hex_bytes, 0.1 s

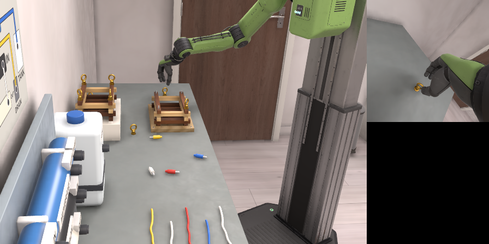R -53 707 1906, -2 100 5, -57 -5 82, 30, tips 15 24 124, 23 69 126, 7 70 126, -10 40 66. Base. Camera 784, 2 43 90, 100 -5 0

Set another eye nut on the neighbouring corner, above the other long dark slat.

8018038A682680B7D2AED800800800800800800800800800800800800800800800
